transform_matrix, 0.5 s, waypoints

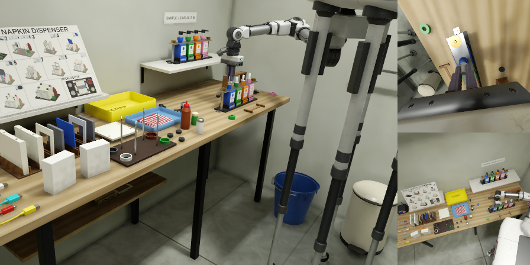R 577 295 166, 0 0 -100, 87 48 -1, 10. Base. Camera -1061 1085 581, 86 -34 -38, -33 -94 8
matrix: -0.485 0.875 -0.005 0.577 0.875 0.485 -0.005 0.295 -0.002 -0.006 -1.000 0.166; gripper: 0.010
base: 0.000 0.000 0.000

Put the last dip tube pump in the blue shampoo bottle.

matrix: -0.484 0.875 -0.004 0.578 0.875 0.484 -0.004 0.294 -0.001 -0.006 -1.000 0.153; gripper: 0.026
